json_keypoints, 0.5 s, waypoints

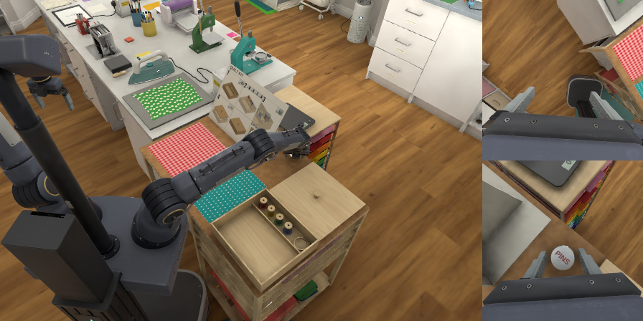R 595 -602 28, 42 0 -91, -1 -100 0, 62. L 460 354 329, 0 0 -100, 0 -100 0, 110. Base. Camera -479 -494 1156, 66 9 -74, 12 -99 0
{"right": {"points": [544.2, -602.2, 136.4, 595.2, -561.3, 27.8, 594.8, -643.3, 27.7]}, "left": {"points": [460.2, 353.7, 449.2, 460.0, 288.5, 329.3, 460.0, 418.5, 329.1]}, "base": [0.0, 0.0, 0.000]}

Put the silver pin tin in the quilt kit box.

{"right": {"points": [544.0, -602.4, 136.2, 594.9, -591.2, 27.6, 594.8, -613.9, 27.5]}, "left": {"points": [460.2, 353.6, 449.2, 460.1, 288.5, 329.2, 460.1, 418.5, 329.1]}, "base": [0.3, 0.0, 0.000]}
